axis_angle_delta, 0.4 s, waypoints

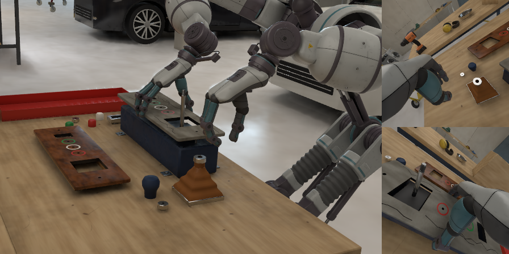R 672 157 122, 1 0 -100, 98 19 1, 119, tips 23 -20 147, 29 144 144, 5 144 146. L 653 596 198, 0 0 -100, -98 -19 0, 32, tips 22 -32 153, 30 -84 155, 5 -84 154. Base. Camera 1107 1713 606, -30 -90 -31, -95 30 6

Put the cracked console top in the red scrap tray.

right position: 0.0 0.0 0.2; thumb: 0.0 3.7 0.7; index: -0.1 -2.7 0.8; middle: 0.0 -1.7 0.3
left position: 0.0 0.0 0.0; gripper: 3.3; thumb: 0.0 0.0 0.0; middle: 0.0 -0.1 0.0
base: 0.0 0.0 0.0
